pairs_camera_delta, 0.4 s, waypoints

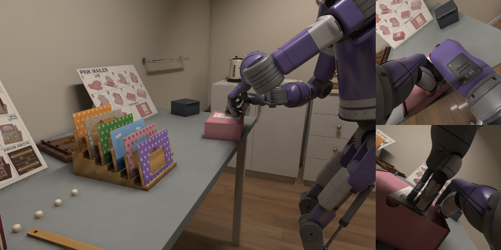R 189 -64 1232, -65 66 37, -71 -70 1, 0, tips 16 46 119, 17 56 125, 7 45 63, -10 43 55. L 230 -54 1173, 22 95 23, 88 -9 -46, 6, tips 15 -37 125, 21 -58 126, 5 -59 126, -13 -58 122. Base. Camera 1146, 0 -96 -27

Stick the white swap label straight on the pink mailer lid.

R: position x=-1 y=+6 z=+2 rotation rx=+0.0 ry=+0.2 rz=-0.3 grip=+1 thumb thumb_x=+0 thumb_y=-5 thumb_z=+1 index index_x=+1 index_y=-4 index_z=-2 middle middle_x=+0 middle_y=+0 middle_z=+0 ring ring_x=+0 ring_y=+0 ring_z=+0 | L: position x=-20 y=+9 z=-23 rotation rx=-0.3 ry=+0.1 rz=-0.3 grip=-1 thumb thumb_x=+0 thumb_y=+0 thumb_z=+0 index index_x=-1 index_y=+1 index_z=-1 middle middle_x=+0 middle_y=+0 middle_z=+0 ring ring_x=+0 ring_y=+0 ring_z=+0 | base forward=+0 left=+0 turn_left=+0.0
